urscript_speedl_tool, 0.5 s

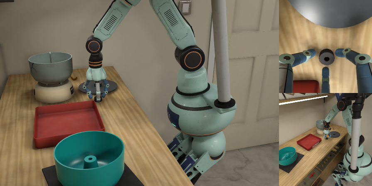R -201 563 1306, -1 100 0, 96 0 -28, 50, tips 0 -33 146, 29 17 146, -28 17 146. Base. Camera 585, 0 38 92, 100 0 0

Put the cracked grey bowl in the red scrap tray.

speedl(in_tool([0.001, -0.021, -0.167, 0.14, -0.11, 1.44]), a=5)
rq_move(177)
set_thumb([0.000, 0.003, 0.002])
set_index([-0.003, -0.003, 0.002])
set_middle([0.001, -0.001, 0.001])
set_base([0.000, 0.000, 0.000])
